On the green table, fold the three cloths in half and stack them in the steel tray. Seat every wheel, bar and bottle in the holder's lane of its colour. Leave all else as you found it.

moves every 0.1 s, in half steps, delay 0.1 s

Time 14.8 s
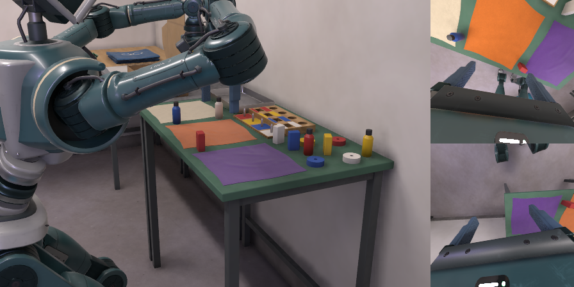C520 R503571518501600500446501584110e510529445 L485578629500600500553500415110e410534631

hold
R504504503500504500500 L503502496500504500500
R507508507500512500493 L507506493500510500493
R512514512500520500500 L512512486500520500500
R516520518500526500488 L517516480500528500494
R519524521500532500500 L519518476500532500500
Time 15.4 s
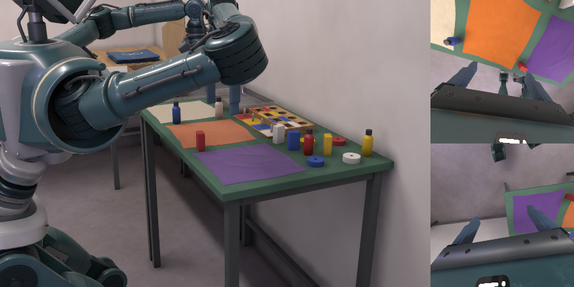C520 R505574519501600500456501590099e510529446 L487580627500600500544500410099e412534631

R521524521500534500495 L521520477500534500495
R521524521500534500500 L521520477500534500500
R519524521500532500495 L519520476500532500496
R519524521500532500500 L519520478500532500500
R519522521500532500495e503498519 L521518477500532500494
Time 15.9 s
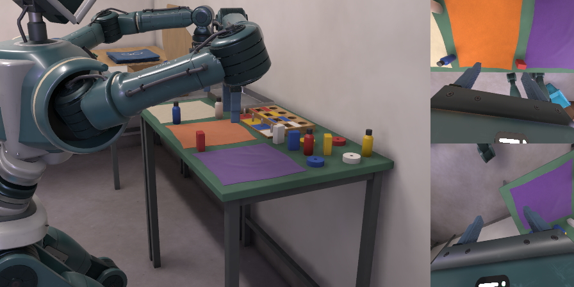C520 R511580525500600499485501599088e512531451 L492585621500600500514500401088e417537629

R521524521500532500500e503498519 L521518477500532500500
R521524521500534498495 L519520476500532500495
R521526521500534498500 L519520476500534500500
R519524521502532500495 L519520476500534500496e520504487
R519522521502532500500 L521518477500532498500
